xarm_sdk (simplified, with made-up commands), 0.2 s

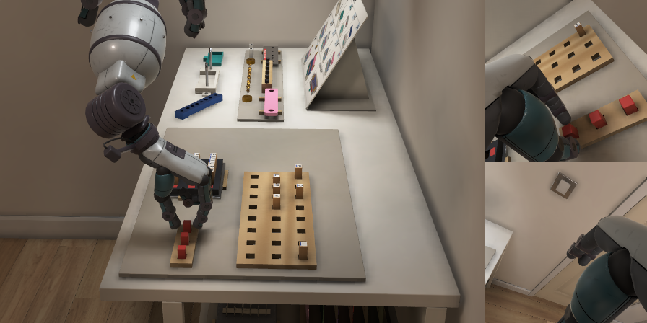R 669 -182 522, 0 0 -100, 100 0 0, 119, tips 21 -14 152, 30 130 154, 6 130 155. L 630 99 46, 1 1 -100, -97 -24 -1, 10, tips 21 -36 154, 23 -79 155, 9 -55 93. Camera 984 -1036 768, -19 87 -45, 98 21 -1
right.set_servo_cartesian([669.2, -182.2, 521.6, -180.0, 0.0, 90.0])
right.set_gripper_position(850)
right.move_thumb(21.3, -13.6, 151.9)
right.move_index(30.0, 129.6, 153.6)
right.move_middle(5.7, 130.3, 154.5)
left.set_servo_cartesian([629.7, 99.4, 46.3, -179.3, 0.6, -75.9])
left.set_gripper_position(75)
left.move_thumb(21.1, -36.1, 153.8)
left.move_index(23.1, -79.4, 155.3)
left.move_middle(8.7, -54.6, 93.0)

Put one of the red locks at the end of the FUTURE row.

right.set_servo_cartesian([669.0, -182.3, 522.0, -180.0, 0.0, 90.0])
right.move_index(30.0, 129.5, 153.6)
right.move_middle(5.7, 130.2, 154.5)
left.set_servo_cartesian([630.0, 98.4, 47.0, -179.2, 0.5, -75.9])
left.set_gripper_position(65)
left.move_thumb(21.0, -38.2, 153.8)
left.move_index(23.0, -77.9, 155.2)
left.move_middle(8.6, -54.2, 92.2)
